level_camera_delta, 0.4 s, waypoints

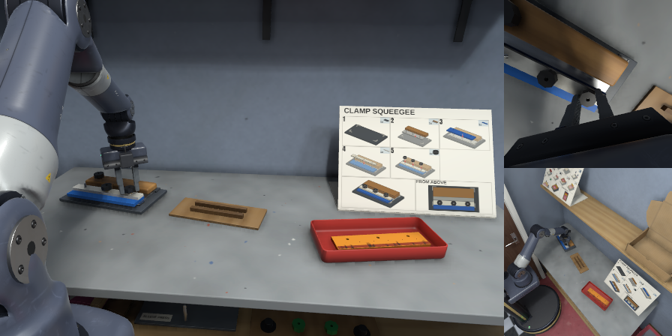R -340 402 822, 0 100 0, 87 0 49, 29. Base. Camera 458, 0 38 92, 100 -1 0

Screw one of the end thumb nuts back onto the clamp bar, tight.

R500500500500500500515 B500500500
